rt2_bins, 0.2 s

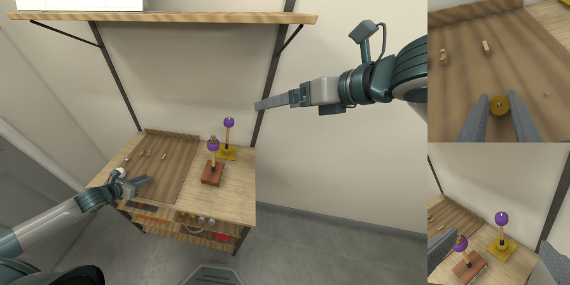R 538 -137 1302, 67 45 -59, 47 -87 -14, 128. L 504 393 876, 76 -21 -61, -27 -96 0, 31. Base. Camera 136 10 1512, 72 8 -69, 11 -99 0

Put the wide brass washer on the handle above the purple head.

0 128 128 128 128 128 128 0 128 128 128 128 128 128 255 128 128 128
